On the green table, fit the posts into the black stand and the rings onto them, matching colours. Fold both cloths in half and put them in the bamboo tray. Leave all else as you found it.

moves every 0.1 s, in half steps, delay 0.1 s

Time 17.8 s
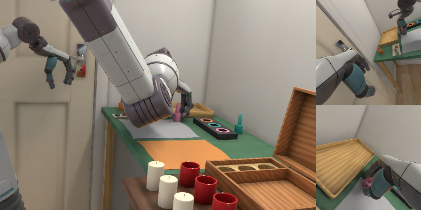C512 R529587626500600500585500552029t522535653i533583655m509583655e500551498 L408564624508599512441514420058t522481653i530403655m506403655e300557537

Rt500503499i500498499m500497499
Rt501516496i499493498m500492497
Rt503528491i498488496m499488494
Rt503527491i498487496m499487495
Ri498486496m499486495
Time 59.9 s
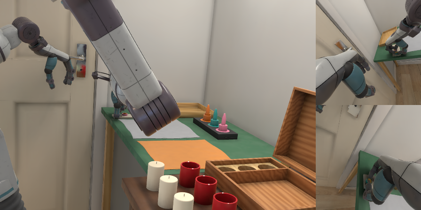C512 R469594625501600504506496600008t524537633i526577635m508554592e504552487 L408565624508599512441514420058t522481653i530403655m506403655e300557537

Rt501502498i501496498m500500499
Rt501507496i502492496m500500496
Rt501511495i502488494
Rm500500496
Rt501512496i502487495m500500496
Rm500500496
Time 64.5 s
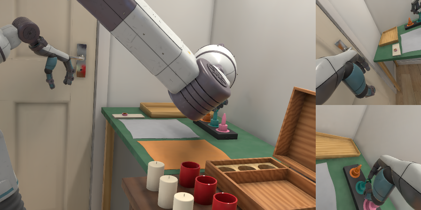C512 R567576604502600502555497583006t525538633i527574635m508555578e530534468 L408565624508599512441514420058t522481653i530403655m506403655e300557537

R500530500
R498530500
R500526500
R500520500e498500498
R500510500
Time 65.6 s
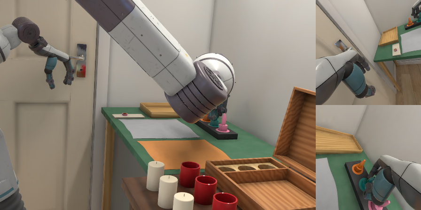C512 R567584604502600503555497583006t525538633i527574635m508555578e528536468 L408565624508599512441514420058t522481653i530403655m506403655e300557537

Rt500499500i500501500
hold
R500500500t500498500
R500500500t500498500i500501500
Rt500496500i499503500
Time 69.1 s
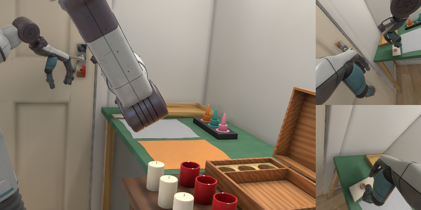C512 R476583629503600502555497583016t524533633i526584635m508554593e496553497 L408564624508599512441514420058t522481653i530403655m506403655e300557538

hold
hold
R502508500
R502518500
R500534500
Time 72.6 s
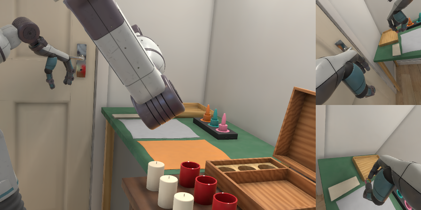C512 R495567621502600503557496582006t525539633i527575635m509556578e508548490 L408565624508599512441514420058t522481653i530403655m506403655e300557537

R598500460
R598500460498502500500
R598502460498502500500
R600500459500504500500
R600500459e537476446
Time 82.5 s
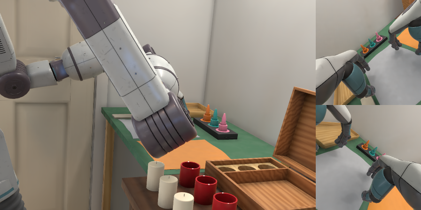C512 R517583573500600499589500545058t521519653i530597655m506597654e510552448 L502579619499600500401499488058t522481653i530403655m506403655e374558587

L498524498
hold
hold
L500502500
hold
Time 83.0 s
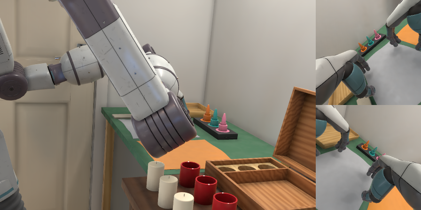C512 R517583573500600499589500545058t521519653i530597655m506597654e510552448 L502584619500600500401500488058t522481653i530403655m506403655e373559585

hold
R500514502 L500512502500498500500
R502528502502498500500 L500526502
R502536502 L500536502500498500500
R502534502 L500534502500498500500
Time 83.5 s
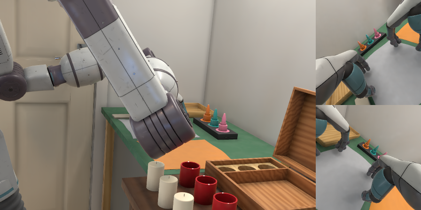C512 R518587573500600500589500545058t521519653i530597655m506597654e509552447 L502588620500600500401500487058t522481653i530403655m506403655e372560584

R500528502 L500528502
R500520500 L498520500
R500508500 L500508500
hold
hold
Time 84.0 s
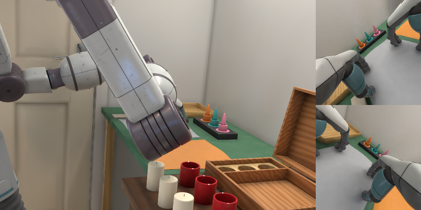C512 R518591573500600500589499545057t521519653i530597655m506597654e508553446 L502592620501600500401501486058t522481653i530403655m506403654e371560582

R502506502t500501500i500498500m500499500 L502506502t500498501i500502500m500502500
R505506503t500505500i500495500m500496500 L504506501t500494501i500505500m500505500
R507506505m500496500 L507506503t500494500
R509506504i500495500m500496500 L509506502i500505500m500505500
R509506504t500505500i500495500m500496500 L509506502t500499500i500505500m500505500
R509506504i500495500m500496500e509494502 L509506502i500505500m500505500
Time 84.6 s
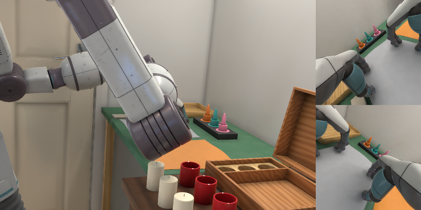C512 R519591574500600501589499545052t521521653i529593655m506593654e508553447 L503592620500600500401500486052t521480653i530408655m506407654e373560583

R507506505i500495500m500496500 L509506502t500501500i500505500m500505500
R509506504t500505500i501495500m500496500 L509506502i500505500m500505500
R509506504i501495500m500496500 L509506502i500505500m500505500
R507506505t500506500i500496500m500496500 L509506502i500505500m500505500
R507506505i500496500m500496500 L507506503i500505500m500505500
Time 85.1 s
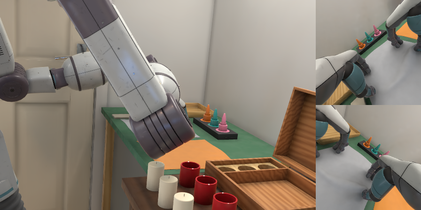C512 R520591575500600500589500545044t521522653i530586654m506587654e510552448 L505592620500600500401500486047t521483653i530415654m506415654e375560583

R507506505t501507499i500496500m500496500 L507506503i500504500m500505500
R509506504t501508499i500496500m500496500 L509508502i500505500m500505500
R509506504i500496500m500496500 L509508502i500505500m500505500
R509506504t500505500i500496500m500496500 L509508502i500504500m500505500
R509506504t500505500i500496500m500496500 L509508502i500504500m500505500
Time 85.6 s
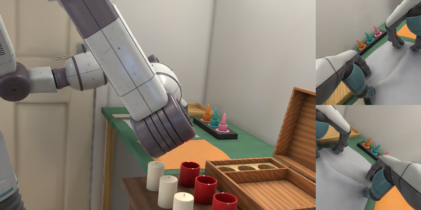C512 R522591576500600500589500545032t522528653i529579654m506580654e510552448 L507592620500600500401500486041t521484653i530423654m506422654e376560583

R509506504i500497500m500496500 L507508503i500504500m500505500
R509508506t500507500i500496501m500496501 L509508502i500504500m500505500
R509508506t500508500m500496501 L509508502i500504500m500505500
R509508504t500510499i500496500m500496500 L507508503i500504500m500505500
R507508503t500510499i501495500m500495500 Li500503501m500505500
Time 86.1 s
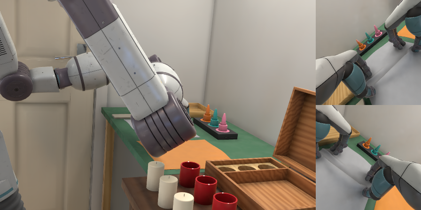C512 R523591576499600500589500545024t521529654i529572655m506574655e511552449 L509592620500600500401500486034t521484653i530430654m506429654e378559583

Rt500511499i501495500m500495500 L502508502i500503501m500505500
Ri500495500m500495500 Li500504500m500505500
Rt500508499i500494500m500495500 Li500505500m500505500
Rt500509500i500494500m500494500 Lt500493500m500503500
Ri500493499m500494500 Lt500487499i500503499m500502499
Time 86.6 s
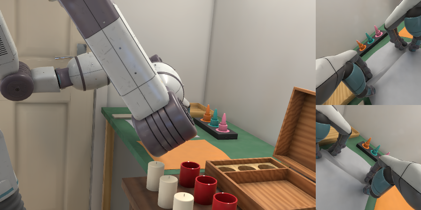C512 R524591577500600500589500545011t521536654i530567655m506567655e511551449 L510592621501600500401501486026t521482653i530436655m506435655e379559583

Rt500507500m500497500 Lt501483498i500506497m500504498
Rt500509499m500500499 Lt501481498i500508497m500506498
Rt501510499 Lt501483498
Rt501510499i500499500 Lt501486498m500504499
Rt501510499 Lt501489498i499503499m500503499
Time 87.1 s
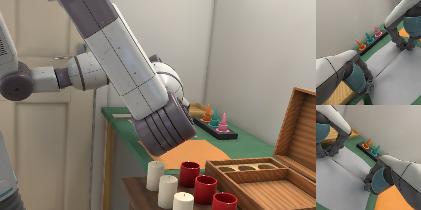C512 R524591577500600500589500546000t520543655i530562655m506564655e511552449 L509592621500600500401500486004t522468653i530444652m506441653e379559583

Rt501510497i500495498m500497499 L502506502
Rt502515496i499493498m501495499 Lt500491499
Rt502519494i499490496m501494498
Lt501491498
Lt501491498
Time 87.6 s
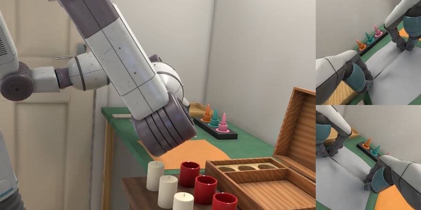C512 R524591577500600500589500546000t520544655i530562655m506563654e511552449 L509592621500600500401500486000t522463653i529445652m506443652e379559583

hold
R504502499 L502498502
R504490501500500498500 L502484500502500498500
R502470502501500496500 L500466500501500496500
R498450500503500493500 L498450498501500494500t501492498
R496448499503500493500e515490503 L498450498501500494500
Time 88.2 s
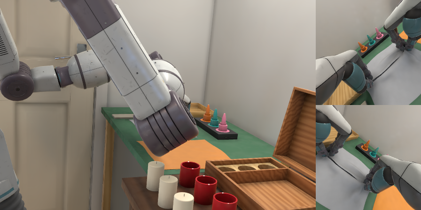C512 R525586577502600501589498545000t520544655i530562655m506562654e511551450 L510587621502600501401502486000t522461652i529444653m506444652e378559584

R498460500 L498460498499500496500
R500478500500500498500 L500478498500500498500
R500492502 L502492500500500498500
hold
hold
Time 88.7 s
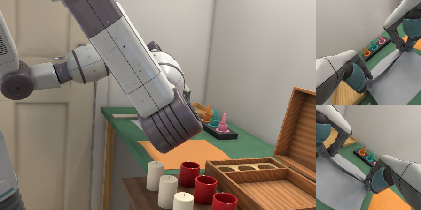C512 R524579577505600502589495546000t520545655i530562655m506562654e514550451 L510580620505600501401506486000t522461652i529443653m506444652e378558585

hold
hold
L500502500
R500504498 L500504500
hold
hold
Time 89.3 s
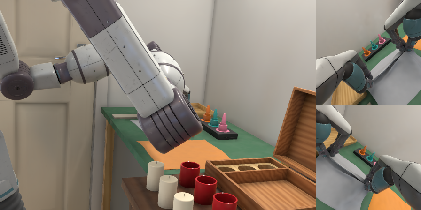C512 R524579577505600502589495546000t520545655i530562655m506562654e514550451 L509580620505600501401506486000t522461652i529443653m506444652e378559585

hold
hold
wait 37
R500488500502500500500 L500486500
R500470500502500498500 L500470500500500498500
R500442500501500496500 L500440500501500496500e507494507
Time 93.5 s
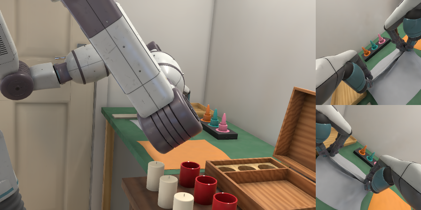C512 R524578577505600502589495546000t520545655i530562655m506562654e514550451 L509579620505600501401505486000t522461652i529443653m506444652e378558585

R498420500503500495500 L498420498501500496500e510490510
R498400500503500493500 L498402498501500494500e514484520
R502394502503498493500 L496396501501498494500e516482523
R512398508501494494500 L494400503499492494500e520486519
R524408518501486494500 L495408507499484494500
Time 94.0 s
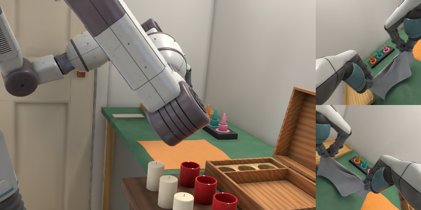C512 R524553577510599506588488546000t520545655i530562655m506562654e520544457 L509554620512599502402512485000t522461652i529443653m506444652e382555590

R536440530501478494500 L496440509499476494500
R548472538501472496500 L494470511499468494500
R553492543501470496500e535466494 L493492507499464496500
R551496548501468496500 L495496505501462496500e499510484
R550498550501468496500 L497500505501462496500e491502498
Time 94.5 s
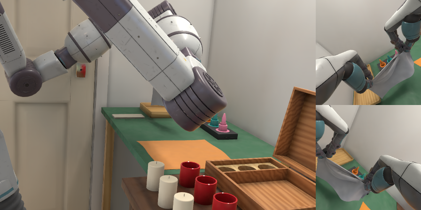C512 R534542585514599508576484563000t520545655i530562655m506562654e528537459 L508543623516599504409516463000t521461652i529443653m506444652e384556587

R549500554504468497500 L499500504502464498500e499502494
R545504555504468497500 L500502500502464498500e505502495
R545502555504468497500 L504500497501462496500e505498503
R543502555504468497500 L506500497501462496500e506492511
R541502558506468497500 L509500494502464498500e515488514
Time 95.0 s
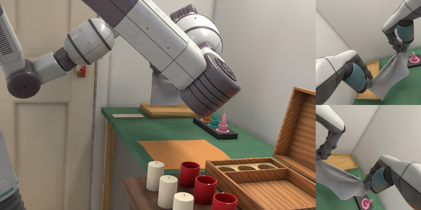C512 R546542600514598512554482582000t520545655i530562655m506562654e534529461 L508543623517598510427519434000t521460652i529443653m506444652e384557586

R536502561506468497500 L511502494502464498500e521486514
R534504561504468497500 L515502493502464498500e527486513
R532502561506468497500 L517500493504464497500e533482514
R530502562506470497500 L519500492504464497500e539480511
R526504562506470497500 L523500494504464497500e550486497
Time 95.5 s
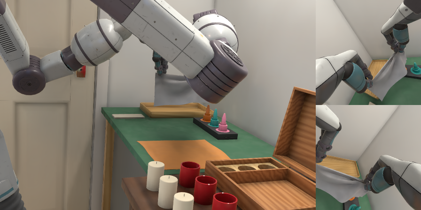C512 R556542616513597519528478594000t520545655i530562655m506562654e539522469 L511543622516597517454522414000t521460652i529443653m506444652e390553589

R521506561504468497500 L525504493502464498500e559494479
R519524560504468497500 L529522491502464498500e559502465
R516544556506472499500 L529542491504466499500e548504461
R511576539504482499500 L520572496502478500500e518514464
R502598524502492500500 L507594505502490500500e487522474
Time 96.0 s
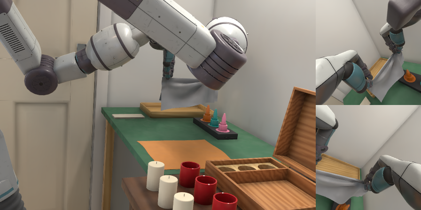C512 R561546632509597524500475597000t520545655i530562655m506562654e540517482 L517548620512597523485525404000t521460652i529443653m506444652e403552583

R494602521502498500500 L495602515e468524483
R487586529 L489588528e462516495
R485572541 L483576542e462510503
R480572548 L479572551e463508509
R478562557 L477560561e464504515
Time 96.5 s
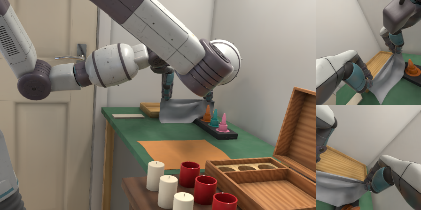C512 R560569640508596526496474597000t520545655i530562655m506562654e533524491 L517570626511596525490526404000t521460652i529443653m506444652e397556580

R477540565 L476542567e467498520
R476522571 L473526572e470492526
R473516572500500498500 L470520571e471492528
R473510572 L471512574
R475508572 L475510572
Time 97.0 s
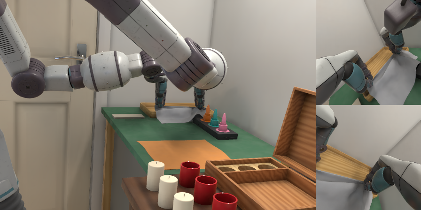C512 R553580659508596526496474597000t520545655i530562655m506562654e521522514 L510581645511596525490526404000t521460652i529443653m506444652e388555587

R477514563 L475514566e484498511
R482516556 L478518557e487500506
R484520548 L481522550
R486520545 L482522548
R486520537 L485520539
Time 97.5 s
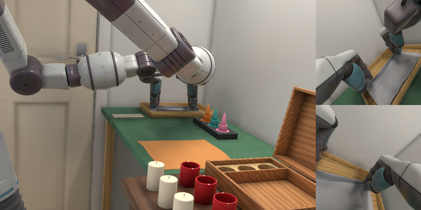C512 R549584674508596526496474597000t520545655i530562655m506562654e513518529 L505585660511596524490525404000t521460652i529443653m506444652e386554590

R489516530 L487518531
R495508515 L493508516
L497502505
hold
R502500500
